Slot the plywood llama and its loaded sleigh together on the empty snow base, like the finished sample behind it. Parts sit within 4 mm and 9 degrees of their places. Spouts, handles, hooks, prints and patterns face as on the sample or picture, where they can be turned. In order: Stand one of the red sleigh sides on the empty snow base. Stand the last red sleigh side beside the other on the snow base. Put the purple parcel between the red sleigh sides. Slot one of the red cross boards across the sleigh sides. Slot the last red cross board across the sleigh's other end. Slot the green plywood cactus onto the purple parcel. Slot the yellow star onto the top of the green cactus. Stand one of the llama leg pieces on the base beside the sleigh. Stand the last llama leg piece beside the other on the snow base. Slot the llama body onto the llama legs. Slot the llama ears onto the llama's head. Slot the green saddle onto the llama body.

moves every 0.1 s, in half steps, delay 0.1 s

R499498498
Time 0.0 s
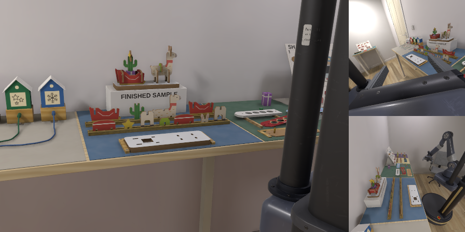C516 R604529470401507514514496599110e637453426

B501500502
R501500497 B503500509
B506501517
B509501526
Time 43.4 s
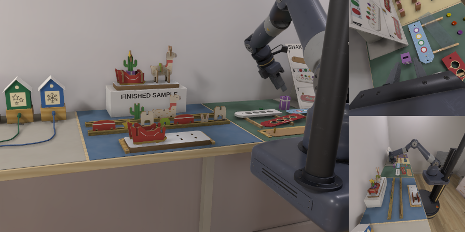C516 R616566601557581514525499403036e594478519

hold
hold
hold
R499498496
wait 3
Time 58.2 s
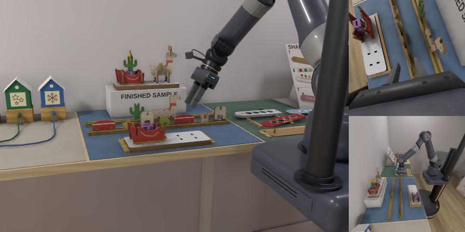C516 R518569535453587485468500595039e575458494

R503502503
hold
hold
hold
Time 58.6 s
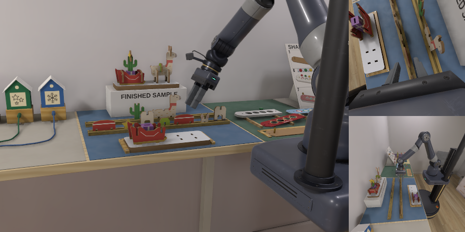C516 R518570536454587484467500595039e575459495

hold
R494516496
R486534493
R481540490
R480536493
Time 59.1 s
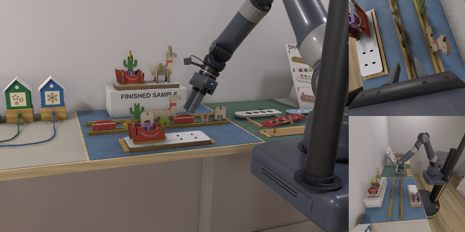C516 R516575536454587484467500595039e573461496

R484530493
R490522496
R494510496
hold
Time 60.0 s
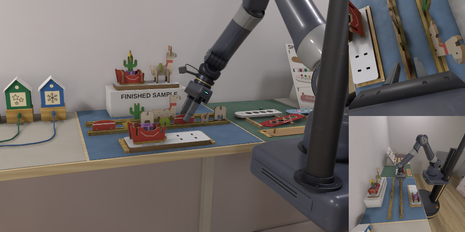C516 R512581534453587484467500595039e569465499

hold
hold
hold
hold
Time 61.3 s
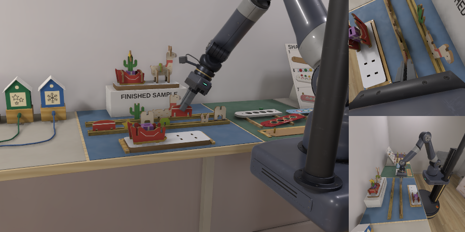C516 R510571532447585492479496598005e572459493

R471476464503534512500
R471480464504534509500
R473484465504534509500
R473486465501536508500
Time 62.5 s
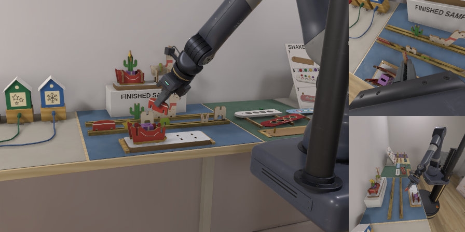C516 R491562509451576541557493582005e566449464

R478492461494536500500
R478490461494536500500
R479492463491534499500
R479494463491534499500
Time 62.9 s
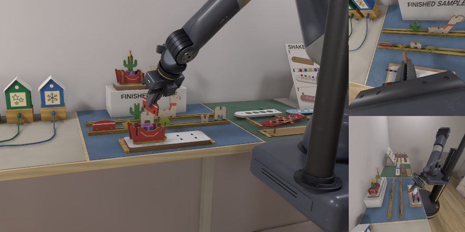C516 R486560500463579550577496563005e561450457

R477494460488534498500
R474494457487532499500
R474500457486530497500
R477506458486524497500
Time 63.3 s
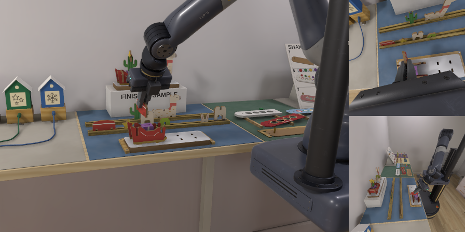C516 R480559490477584549591500542005e556452453

R482510466488516498500
R493514483
R499514496
R501508502500500500500
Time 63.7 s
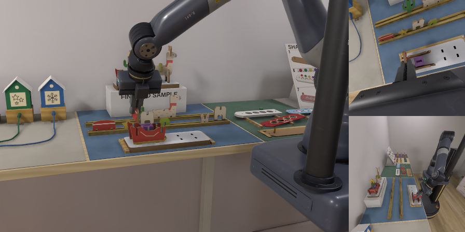C516 R477562484483587546595501532005e551455451

R503504501
hold
hold
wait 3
R500506500
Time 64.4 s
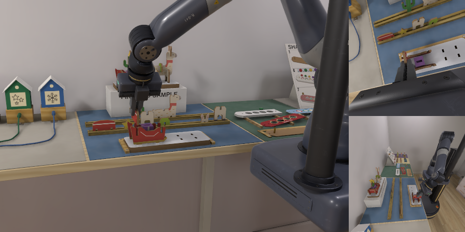C516 R477563484484587546595501532005e550456451

R499512498
hold
R502500499
hold
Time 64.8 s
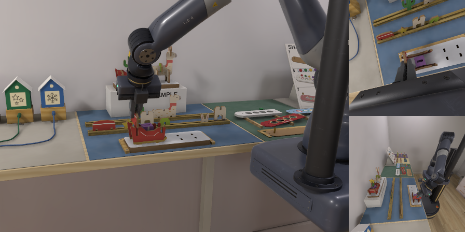C516 R477565484484587546595501532005e548457451

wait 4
R503500501497500499500
R503504501
R503506501
R502508499
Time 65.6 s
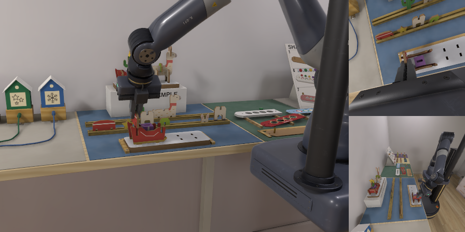C516 R477566484484588545595501532005e548457451

R502512499
R502518499
R504520500
R503522501
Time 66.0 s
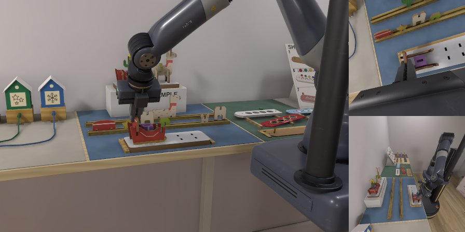C516 R477569484484588545595501532005e547458452

R503524501
R503524501
R503522501
R503522501
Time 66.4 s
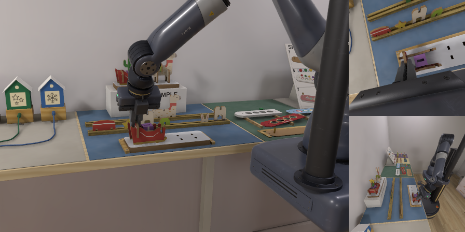C516 R477572484484588545595501532005e544460452

R501528502
R501528504
R503516501
R503518501
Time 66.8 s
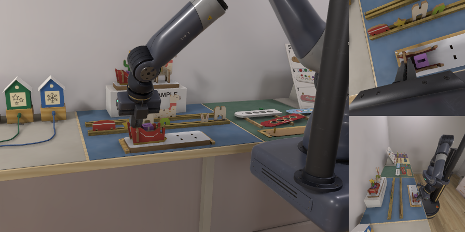C516 R477576484484588545595501532005e542462452

hold
R503520501
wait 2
R503510501
R503502501
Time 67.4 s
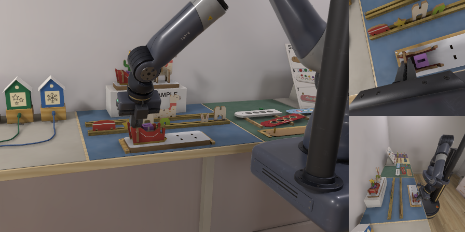C516 R477576484484588545595501532005e542462452

R503500501
hold
hold
R503500501500500500511
hold
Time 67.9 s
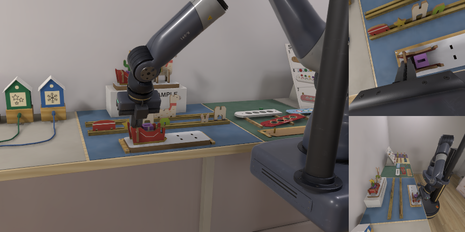C516 R477576484484588545595501532005e543462452

R502500499
hold
R502486499
R503464501
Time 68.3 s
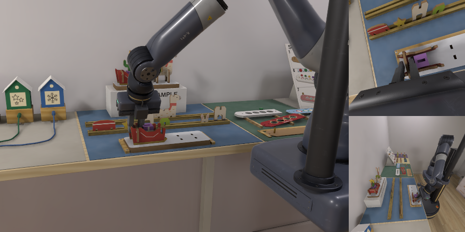C516 R477576484484588545595500532016e542462452

R500454504503494503500
R494460511507486508500
R488474518509478512500
R482484525512472513500
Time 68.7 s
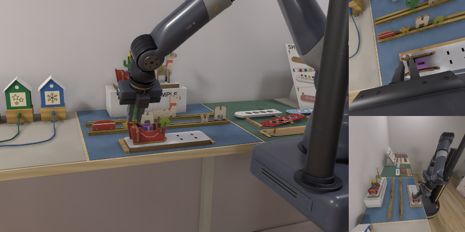C516 R476567486477585547592503539016e547458452

R481492527512470513500
R480494525511468511500
R481494523508466510500
R483496522506466510500
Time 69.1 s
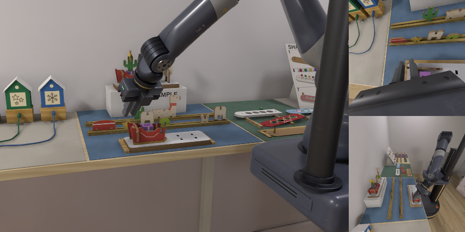C516 R471565491459579546580506560016e550456454

R483498522506466509500
R484500519505466507500
R484500519503466507500
R486500519502466506500
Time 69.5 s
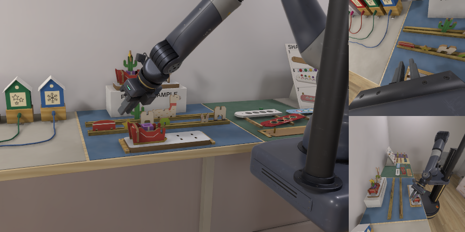C516 R467565496444574536561508579016e551456460

R486500519502466506500
R486500519501466504500
R486500519501464504500
R487500516501464502500
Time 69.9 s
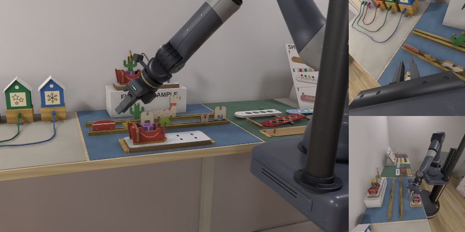C516 R463566500434572521538508592016e551458467

R487500516500464500500
R490502517502464499500
R490502519503466497500
R490504517503466497500
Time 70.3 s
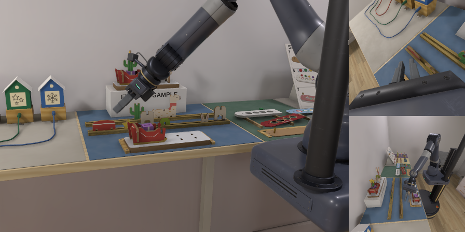C516 R460566504431572503511506599016e551461474

R490504517505466496500
R490504519506466493500
R489504522508468493500
R490508523508468493500
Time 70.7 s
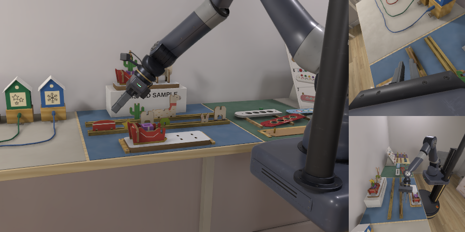C516 R457568508435575489485503599016e548466481

R491510521507474491500
R491510516506484493500
R495506509503492497500
R498502505500496500500
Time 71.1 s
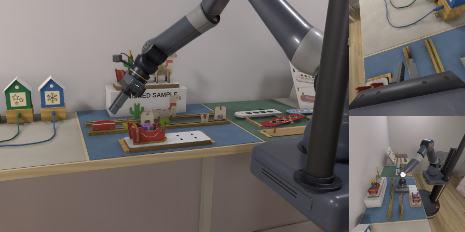C516 R455570512442580482469499595016e545472485

hold
R502500499
hold
hold
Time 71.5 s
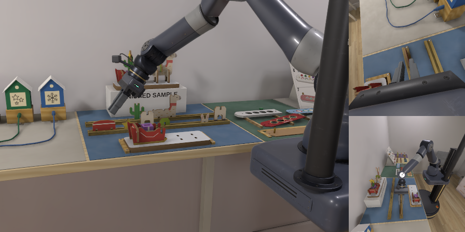C516 R454570513442579481468499595016e544473486

hold
hold
hold
R503496497
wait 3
R492514497
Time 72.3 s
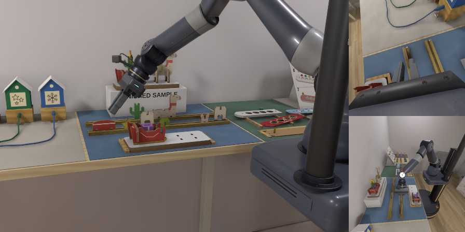C516 R454570513442579481468499595016e544473486

R482530492499498498500
R478536489
R479530491
R484524493
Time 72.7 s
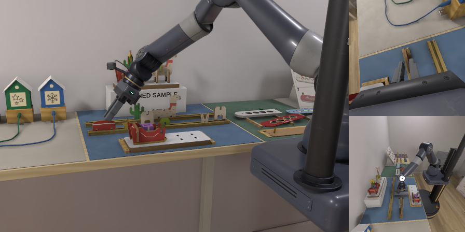C516 R450577511443580480467500594016e541478487

R490518496
R494508496
hold
hold
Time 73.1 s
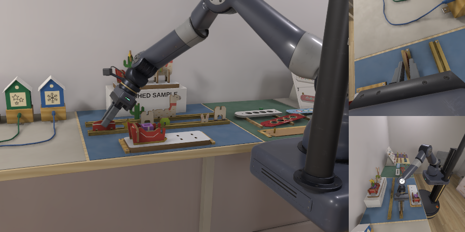C516 R448580510443580480467500594016e538482487

hold
R503498501500500500484
hold
R502498499
hold
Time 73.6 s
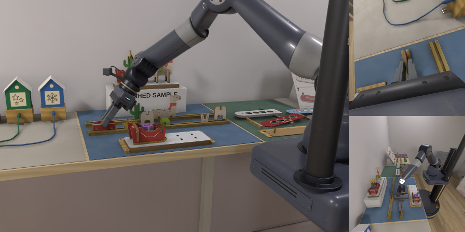C516 R448580510443580480467500594006e538482487

R502494499
R504476499500502500500
R504454499501504502500
R510450494498514505500
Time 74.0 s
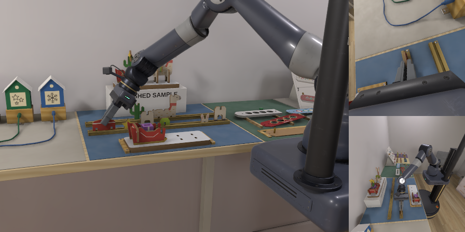C516 R448578510443580481468500595005e539480486

R519458488493526509500
R526468485491532510500
R529474486493534509500
R529480486494534507500
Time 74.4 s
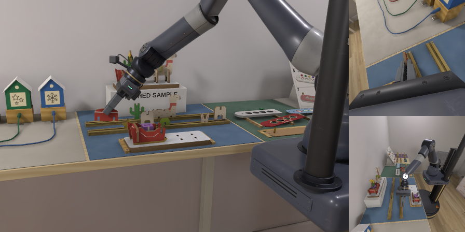C516 R451569509436576488484503599005e544471482

R531482486493534505500
R531484486495534504500
R532488487497536503500
R532490487497536503500
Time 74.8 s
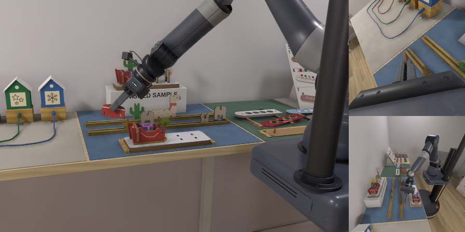C516 R457566506431573502510507599005e549463476

R532490487497534503500
R534490488498536501500
R533492487500536500500
R535492486499534498500
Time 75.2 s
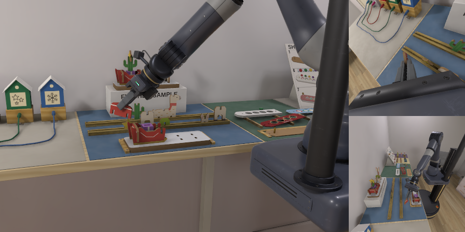C516 R464564503433572519537510592005e553457469

R538492487499534498500
R538494487501536497500
R538494487500536496500
R540494486499536496500
